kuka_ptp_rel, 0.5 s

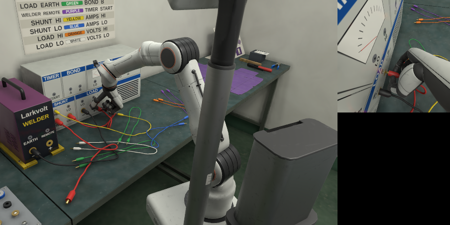R joints -17 28 92 -30 46 103, 747 201 43, 29 53 -79, 30 -84 -45, 4, tips 24 48 154, 25 83 157, 9 64 89, -15 62 79, -32 60 72. Torso joints 410. Base. Camera -440 486 717, 75 -44 -49, -47 -88 8

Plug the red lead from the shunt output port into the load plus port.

PTP_REL {A1 -0.06, A2 0.16, A3 -0.32, A4 -0.02, A5 0.22, A6 -0.07}
GRIP(0.0)
SET_thumb({thumb_x 0.6, thumb_y 10.9, thumb_z -6.1})
SET_index({index_x 2.2, index_y -10.0, index_z -7.1})
